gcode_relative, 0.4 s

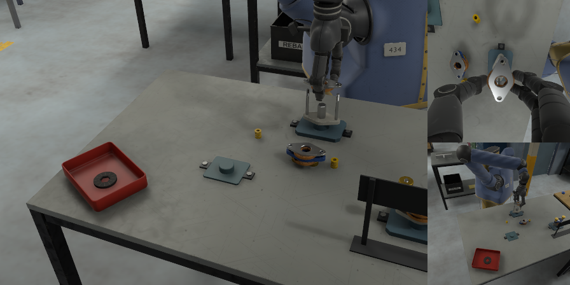R 470 -409 134, 0 1 -100, -82 58 1, 45, tips 0 -33 176, 15 37 179, -15 34 179. Base. Camera 1473 -818 773, -80 10 -59, 19 98 -8

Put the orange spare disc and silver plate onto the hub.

G91 G1 X1.2 Y0.1 Z-21.4 A0.0 B0.0 C0.0 S30.6
